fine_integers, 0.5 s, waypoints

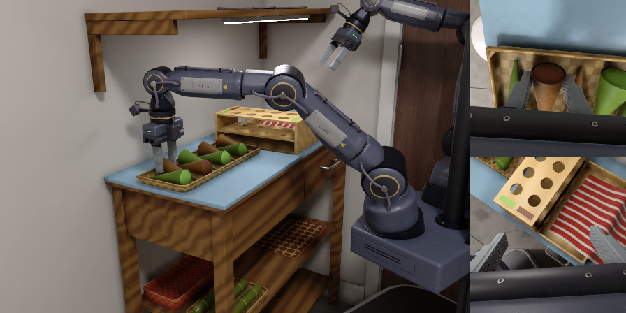R 413 42 251, 29 51 -81, 87 -49 0, 110. L 432 627 31, 0 0 -100, 38 -93 0, 41. Base. Camera -595 1133 412, 78 -55 -30, -59 -81 -2
41310,4225,25092,-23488,-13738,-7622,11000,43242,62695,3113,30823,6022,6,4149,0,0,0

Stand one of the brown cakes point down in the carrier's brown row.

41309,4218,25095,-23487,-13738,-7624,11000,43254,62705,3085,30810,6019,-15,3606,-1,-10,-1
